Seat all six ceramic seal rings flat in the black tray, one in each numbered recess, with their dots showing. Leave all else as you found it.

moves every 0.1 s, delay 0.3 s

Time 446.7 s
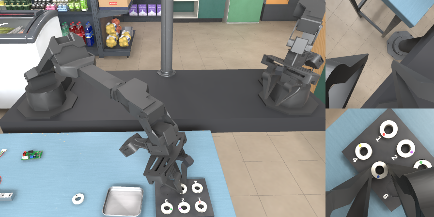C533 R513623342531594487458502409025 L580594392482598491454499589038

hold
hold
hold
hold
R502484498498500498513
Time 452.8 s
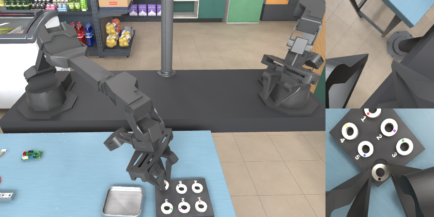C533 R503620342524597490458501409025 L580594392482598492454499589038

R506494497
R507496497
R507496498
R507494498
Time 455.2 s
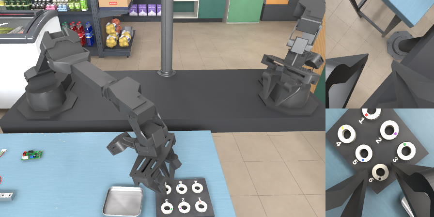C533 R504622341524597490458501409038 L580594392482598492454499589038

R495435501492501487500
R488431504490501482500
R482437506489502479500
R479445507488503478500
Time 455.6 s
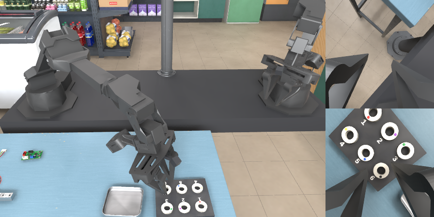C533 R504615342529595488458501409038 L580594392482598492454499589038

R477450509488503477500
R476452510489503478500
R475453510490503479500
R475456509492503483500
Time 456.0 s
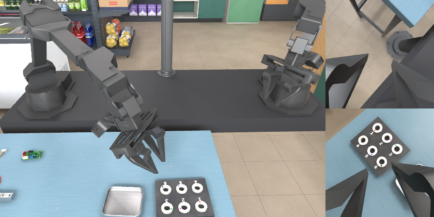C533 R498604345546587479457501410038 L580594392482598492454499589038

R477461508493503486500
R484468506
R491475504496502493500
hold
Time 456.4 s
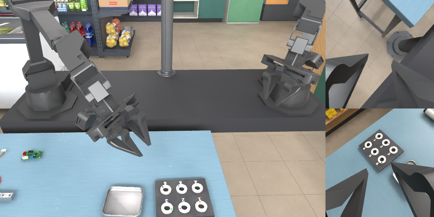C533 R489595349560575472456502410038 L580594392482598492454499589038

hold
hold
hold
hold
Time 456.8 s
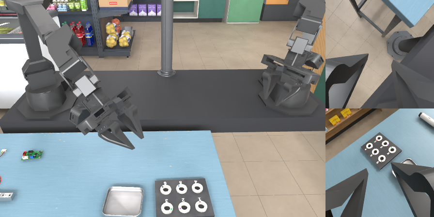C533 R488594350562573471455503411038 L580594392482598492454499589038

hold
hold
hold
hold
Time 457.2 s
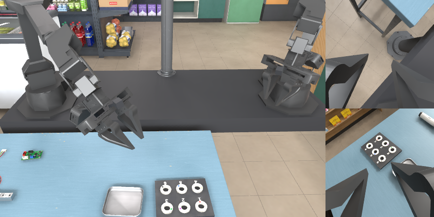C533 R488594350562573471455503411038 L580594392482598492454499589038

hold
hold
hold
hold
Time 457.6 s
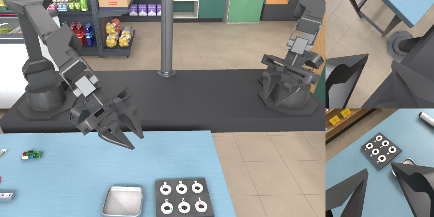C533 R488594350562573471455503411038 L580594392482598492454499589038

done
